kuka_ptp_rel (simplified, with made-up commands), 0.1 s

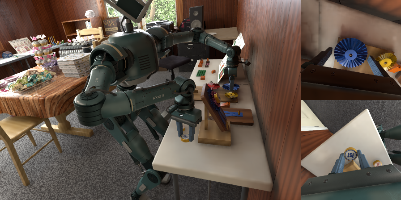R joints 80 60 -87 118 83 -87 -21, 396 -248 92, 0 0 -100, -98 19 0, 38. L joints 84 65 -100 95 86 -75 43, 455 371 44, 0 0 -100, 21 -98 0, 110. Torso joints 334. Base. Camera 623 -790 560, -50 74 -45, 86 50 -13

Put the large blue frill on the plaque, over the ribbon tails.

R: GRIP(0.5)
L: PTP_REL {A1 -0.05, A2 0.07, A3 -0.02, A4 0.08, A5 -0.05, A6 0.07, A7 0.02}
